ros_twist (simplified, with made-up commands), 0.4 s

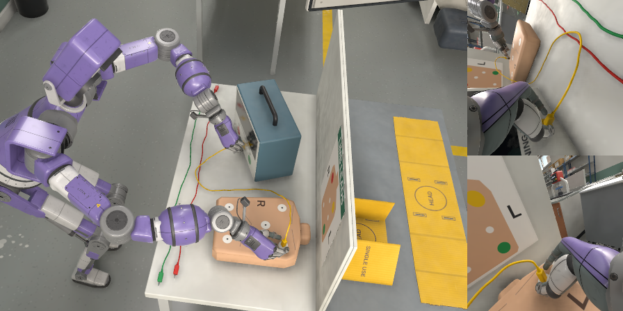R 822 -265 89, 64 46 -61, 58 -81 -1, 16, tips 15 25 124, 15 69 126, 6 43 74, -10 40 66. L 638 146 53, 51 37 -77, -37 91 19, 12, tips 16 -27 124, 15 -67 125, 7 -42 70, -10 -41 65. Base. Camera 705 -997 1353, -5 64 -77, 99 13 5

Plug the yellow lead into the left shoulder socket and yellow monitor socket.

right_twist: {linear: {x: 0.000, y: 0.000, z: 0.000}, angular: {x: 0.00, y: 0.00, z: 0.00}}
right_gripper: {position: 0.016}
right_thumb: {thumb_x: 0.000, thumb_y: 0.000, thumb_z: 0.000}
right_index: {index_x: 0.000, index_y: 0.000, index_z: 0.000}
right_middle: {middle_x: 0.000, middle_y: 0.000, middle_z: 0.000}
right_ring: {ring_x: 0.000, ring_y: 0.000, ring_z: 0.000}
left_twist: {linear: {x: -0.004, y: 0.000, z: 0.001}, angular: {x: -0.02, y: -0.01, z: 0.00}}
left_gripper: {position: 0.012}
left_thumb: {thumb_x: -0.001, thumb_y: -0.006, thumb_z: 0.000}
left_index: {index_x: 0.000, index_y: 0.005, index_z: 0.000}
left_middle: {middle_x: -0.002, middle_y: -0.002, middle_z: 0.007}
left_ring: {ring_x: 0.000, ring_y: 0.000, ring_z: 0.000}
cmd_vel: {linear: {x: 0.000, y: 0.000}, angular: {z: 0.000}}
